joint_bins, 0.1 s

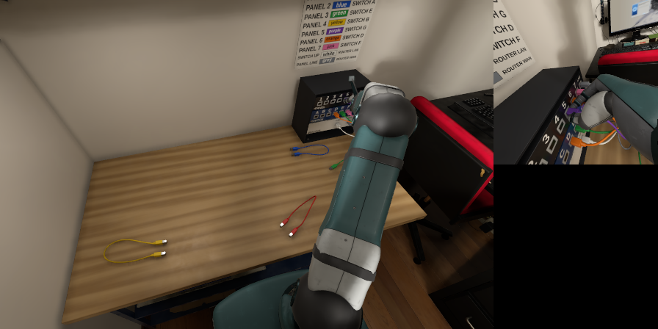R joints 38 47 77 -4 71, 705 -461 1025, 82 8 -57, 5 -100 -7, 0, tips 9 37 123, 16 59 126, 7 45 63. Torso joints 613. Base. Head -15 49. Camera 13 152 1562, 64 -17 -75, -26 -97 0

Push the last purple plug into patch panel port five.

128 127 129 128 129 1 128 128 128 128 128 128 128 128 128 128 128 128 128 128 128
